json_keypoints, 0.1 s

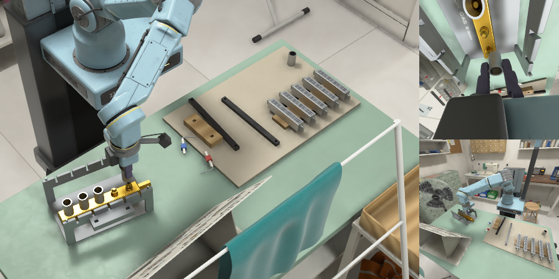R 545 -257 93, 0 0 -100, -98 21 0, 21. Camera 1408 -803 1369, -48 45 -75, 66 75 3
{"arm": {"points": [545.8, -257.6, 213.0, 565.5, -261.3, 92.9, 525.2, -252.7, 93.1]}}

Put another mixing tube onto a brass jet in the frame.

{"arm": {"points": [547.6, -288.7, 214.0, 557.5, -290.6, 94.0, 537.6, -286.4, 94.0]}}
